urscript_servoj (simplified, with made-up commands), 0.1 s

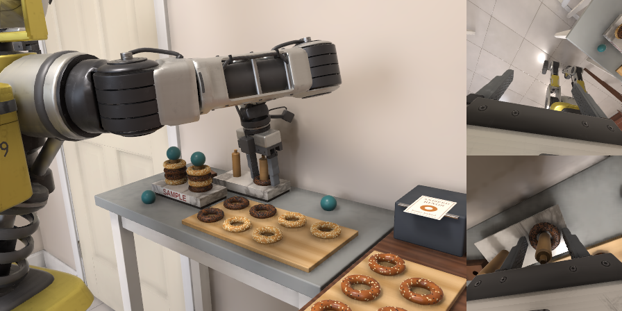R joints 93 43 -107 90 -96 74 -100, 511 -241 883, 12 -7 -99, -52 -85 0, 66. L joints -4 127 31 121 -46 90 -137, 300 269 1140, 0 0 -100, 0 -100 0, 110. Torso joints 399. Base. Camera -439 -580 1233, 88 39 -28, 39 -92 -6
right: servoj([1.6289, 0.7583, -1.8624, 1.5747, -1.6682, 1.2934, -1.7475])
right: rq_move(103)
left: servoj([-0.0690, 2.2081, 0.5440, 2.1203, -0.8062, 1.5642, -2.3906])
left: rq_move(0)
set_torso([0.399])
set_base([0.000, 0.000, 0.0000])

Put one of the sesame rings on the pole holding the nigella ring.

right: servoj([1.6818, 0.7710, -1.8414, 1.6001, -1.6433, 1.3535, -1.7216])
set_base([0.000, 0.000, 0.0003])
